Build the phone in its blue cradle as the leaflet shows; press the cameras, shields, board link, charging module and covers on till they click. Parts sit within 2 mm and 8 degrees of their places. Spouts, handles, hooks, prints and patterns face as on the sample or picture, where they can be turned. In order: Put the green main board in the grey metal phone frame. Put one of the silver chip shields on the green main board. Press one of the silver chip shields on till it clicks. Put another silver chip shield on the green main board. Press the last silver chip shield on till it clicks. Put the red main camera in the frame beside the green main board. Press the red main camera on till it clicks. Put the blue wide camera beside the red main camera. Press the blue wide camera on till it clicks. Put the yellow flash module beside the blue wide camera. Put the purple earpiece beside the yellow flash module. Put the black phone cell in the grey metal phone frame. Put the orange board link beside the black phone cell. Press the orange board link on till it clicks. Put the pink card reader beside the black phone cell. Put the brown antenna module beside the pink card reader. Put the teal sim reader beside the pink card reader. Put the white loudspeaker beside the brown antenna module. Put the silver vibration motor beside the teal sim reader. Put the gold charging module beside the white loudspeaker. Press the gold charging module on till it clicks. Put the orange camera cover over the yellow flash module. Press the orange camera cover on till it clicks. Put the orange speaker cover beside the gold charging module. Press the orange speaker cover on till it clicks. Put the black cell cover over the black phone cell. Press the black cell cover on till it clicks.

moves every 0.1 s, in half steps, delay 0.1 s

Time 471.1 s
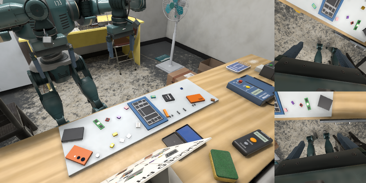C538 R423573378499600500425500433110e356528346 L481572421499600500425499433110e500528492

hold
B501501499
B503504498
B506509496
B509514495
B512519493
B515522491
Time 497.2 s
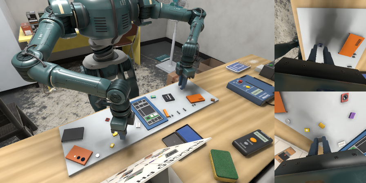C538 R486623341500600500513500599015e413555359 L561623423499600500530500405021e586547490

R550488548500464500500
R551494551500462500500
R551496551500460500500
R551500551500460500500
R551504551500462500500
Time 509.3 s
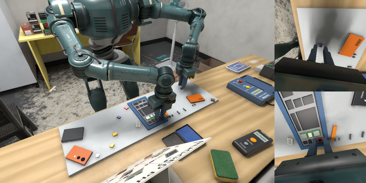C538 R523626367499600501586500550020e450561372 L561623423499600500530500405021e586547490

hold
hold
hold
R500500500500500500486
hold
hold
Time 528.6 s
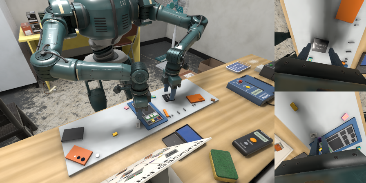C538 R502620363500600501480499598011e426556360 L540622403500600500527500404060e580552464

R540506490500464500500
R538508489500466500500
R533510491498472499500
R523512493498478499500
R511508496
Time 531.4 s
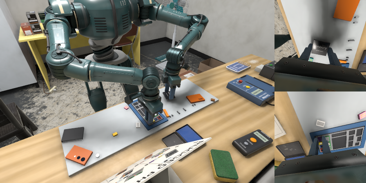C538 R510623361501600501449500586014e436557364 L540621403499600500515500401052e580551464

R410480508500486500500 L500500500500606500500e500488496
R397486511499484502500 L490498493500590500500
R392494513499484502500 L475490479500556500500
R392498513501482503500 L457486464500534500500
R391502510501482503500 L443488453500530500500
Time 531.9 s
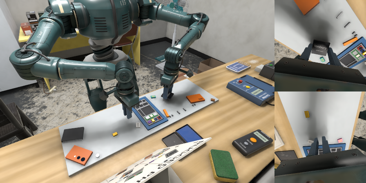C538 R485619363501600500438500578014e413553358 L536620400499600500445500416052e579548461

R391504510501482503500 L435492447500534500500e459498429
R392504513499484502500 L434496444500534500500e452500428
R405506512500486500500 L434502444498534499500e450502434
R427508509502488501500 L433506446498534499500e444504436
R454506504501492503500 L439510451500532500500
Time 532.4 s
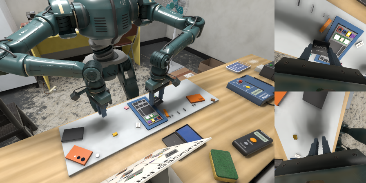C538 R459620366501600500427500568014e386551361 L519619386500600500422500437052e568549443

R479502501 L454518462499524502500
L472518475499516502500
hold
hold
hold
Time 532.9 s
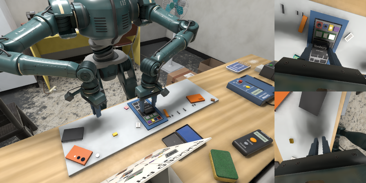C538 R454620366500600501425499567014e381550363 L511622378499600501413499450052e559551434

L500506500
L500512500498500499500
L500512500
L500506500
L500506500
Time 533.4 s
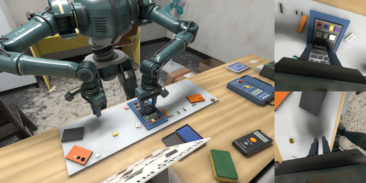C538 R454620366500600501425499567014e381550363 L511624378499600500413499450052e559552434

L500508500
L500514500
L502520501
L502520501
L502518501500500500500
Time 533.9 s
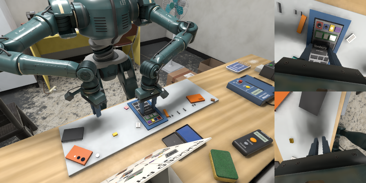C538 R454620366500600500425499567014e381550363 L511625378499600500413499450052e558553434

L500510500
L502502501
hold
L500500500
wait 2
L500502500500500500510
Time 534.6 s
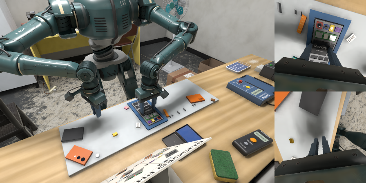C538 R454620366500600501425499567014e381550363 L511625378499600500413499450052e558553434

L500502500500500500504
L500500500
L500490500
L504480500500502500500
L523476498500510500500
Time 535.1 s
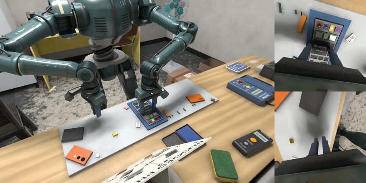C538 R454620366500600501425499567014e381550363 L511624378499600500413500450056e558552434

L547476494500518500500
L571484490502528501500
L586496488502532501500e527484522
L576508490500528500500
L554514493500522500500
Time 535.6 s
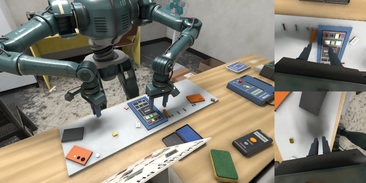C538 R454620366500600501425499567014e381550363 L527620376499600501405499469056e565548439

L528512498
L512504499500504500500
hold
hold
L498502499500500500460
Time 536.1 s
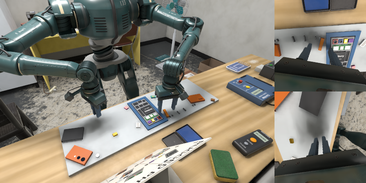C538 R454620366500600501425499567014e381550363 L532622376499600500403499477056e566549440

L498504499
hold
L500504500
L500506500
L500506500
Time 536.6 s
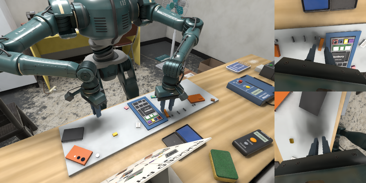C538 R454620366500600501425499567014e381550363 L532623376499600500403499477024e566549440

L500504500
L500504500
L499506502
L499506502
L500510500
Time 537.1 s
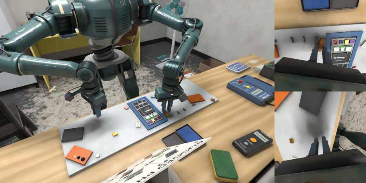C538 R454620366500600501425499567014e381550363 L532624376499600501403499477016e565550440

L501512498
L500508500
L500502500
hold
hold
L500500500500500500492
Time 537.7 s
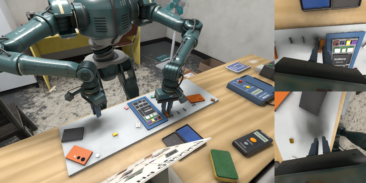C538 R454620366500600501425499567014e381550363 L532626376499600500403499477016e565551440

hold
hold
hold
L500492500500500500497
L500480500500500500497
L487472498501496498497
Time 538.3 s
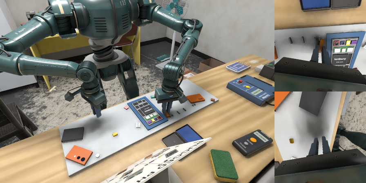C538 R454620366500600501425499567014e381550363 L532626376499600501403499477011e565551440

L467472500502490496497
L441478498503484495497
L423486499502478492497
L411494500502476492497e452494457
L409500501503474493497
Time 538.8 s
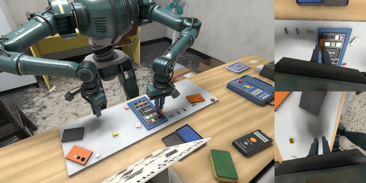C538 R454620366499600501425499567014e381550363 L521619376502600502406503466011e561549435

L419508499503478493497
L436516498503482495497
L460514501502488496497
L482506500500496500497
L496502500500500500497
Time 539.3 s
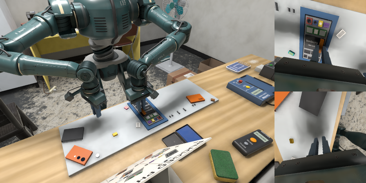C538 R454620366500600501425499567014e381550363 L502622375508600506414510450011e547550426

L500500500500500500497
L500500500500500500497
L502504501500500500497
L503508499500500500497
L501510498500500500497
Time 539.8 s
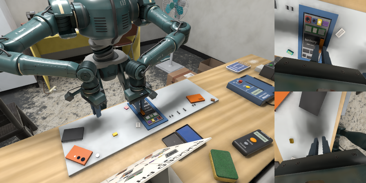C538 R454620366500600501425499567014e381550363 L502622376508600506414510450011e547551426

L498508499500502500497
L499508502500502500497
L500508500500500500497
L500506500500500500497
L500502500500500500497
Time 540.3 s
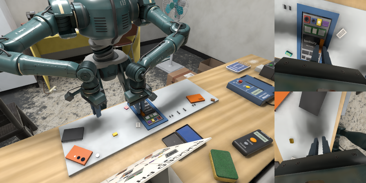C538 R454620366500600501425499567014e381550363 L502624375508600506414510451011e547552426

hold
hold
L500502500500500500510
L500502500500500500503
L500498500
L500494500
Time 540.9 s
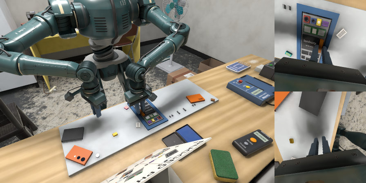C538 R454620366500600501425499567014e381550363 L502624375508599506414510451014e547552426

L500490500
hold
hold
hold
L500500500500500500493
hold
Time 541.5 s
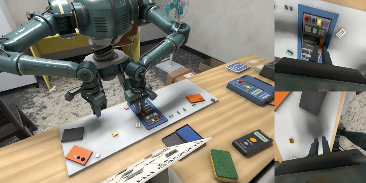C538 R454620366500600501425499567014e381550363 L502623375508600506414510451014e547551426

hold
hold
L501500498499500502500
L503502495495500511500
L503504493490498517500
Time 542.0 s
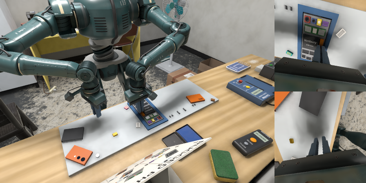C538 R454620366500600501425499567014e381550363 L502623375507600505414508450003e548552427

L504504495491498514500
L500506500
L500512500
L499522502
L499530502e496510500
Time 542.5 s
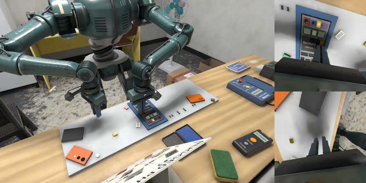C538 R454620366500600501425499567014e381550363 L503624374499600500414499449003e552553429

L499538502e494512499
L499538502
L499536502
L499522502
L499506502
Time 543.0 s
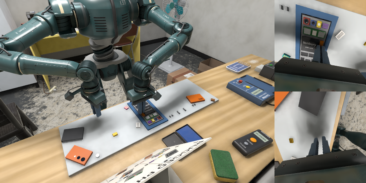C538 R454620366500600500425500567014e381550363 L503624374499600500414499449003e551553429

L499504502
hold
hold
hold
R500500500500500500513 L497496501500500500523
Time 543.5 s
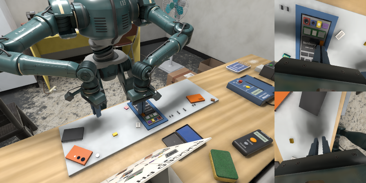C538 R454620366500600501425499567014e381550363 L503624374499600500414499449003e552553429

L504488502500502500500
L526482506500508500500
R504500502 L554480512500514500500
R523500513 L584482518500522500500
R547500527 L602486522502528501500e563478550
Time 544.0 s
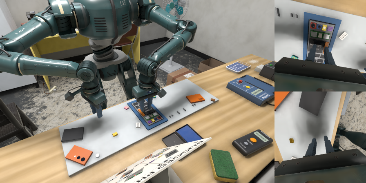C538 R455620366500600501425499567027e381550363 L510620376499600500410499456026e556551432

R570500540 L610490526502530501500
R584498547 L610492526500528500500
R592500553 L608494525500528500500
R590506552 L609496523500530500500
R575514543e583516498 L610498526500530500500
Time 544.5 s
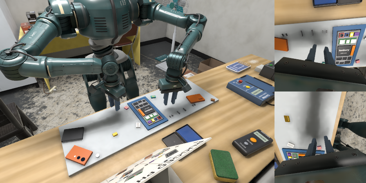C538 R477620379499600500425499567027e406555359 L542618384498600500401499484026e573546450

R552520530e561512503 L610500526501530498500
R528514516 L610502526501530498500
L609504523500530500500
L608506525500530500500e520494543
L610508526500530500500e515494534
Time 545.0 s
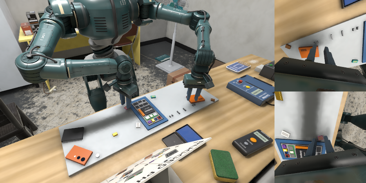C538 R485623384499600500425499567027e414557359 L568618390498600500400498508026e580545460

L610508526501530498500e511496528
L606510524501528498500
L586514519500524500500
L562516514500518500500
L534512507
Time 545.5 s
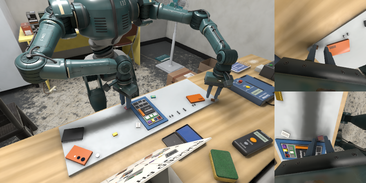C538 R485623384500600500425499567027e414557359 L593621396498600500405498532026e582546467

hold
hold
hold
hold
R500510500
R500518500
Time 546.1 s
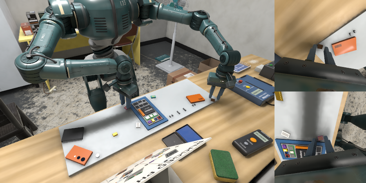C538 R484623383500600500425499567027e414558359 L596622397499600500406499534026e582547467

R500522500
R500518500
hold
hold
R500500500
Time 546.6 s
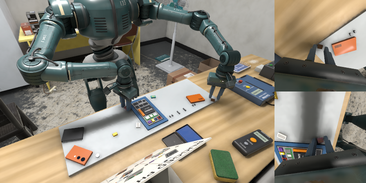C538 R484627384500600501425499567027e414559360 L596622397499600500406499534026e582546467

hold
R500500500500500500485
hold
hold
hold
R500496500
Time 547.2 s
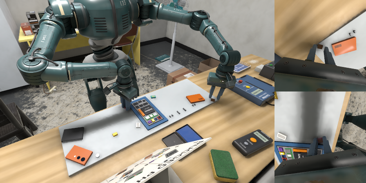C538 R484627384500600501425499567018e414559360 L596622397499600500406499534026e582546467

R500480500
R500466500500492500500
R500474500500456500500
R500490500500416500500
R500500500500394500500
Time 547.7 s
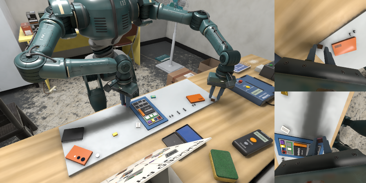C538 R484622384500600500413500549017e414557359 L596622397499600500406499534026e582546467

R502498501500396500500
R514496502500426500500
R530494503500456500500
R544494505502466501500
R555496506500464500500
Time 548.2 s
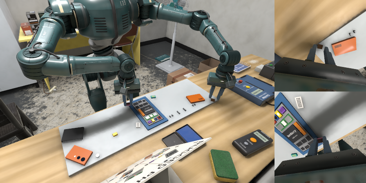C538 R488622384500600500401500483017e418553358 L596622397499600500406499534026e582547467

R559500506500462500500
R556504507500462500500
R546508506500468500500
R533512505499476497500
R519510502
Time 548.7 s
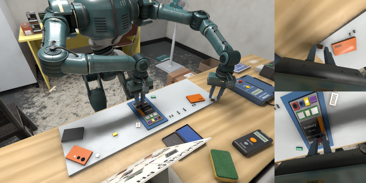C538 R502622386499600501412500453017e432553361 L596622397499600500406499534026e582546467

R506506501500496500500
hold
hold
R500504500502500501500 L500510500
R500510500504500502500 L500518500
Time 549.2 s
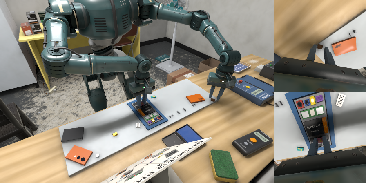C538 R504624386499600501414500450017e434554362 L596622397499600500406499534026e582546467

R500512500 L500520500
R500510500 L500516500
R500506500
R500506500
L500500500
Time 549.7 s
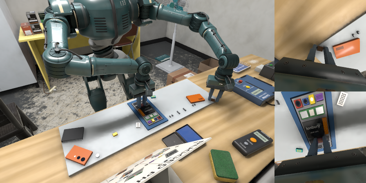C538 R504626386499600502414500450017e434555362 L596626397499600500406499534026e581548466

hold
hold
R500502500500500500510 L500500500500502500485
R500502500500500500505
L500500500500500500500
hold
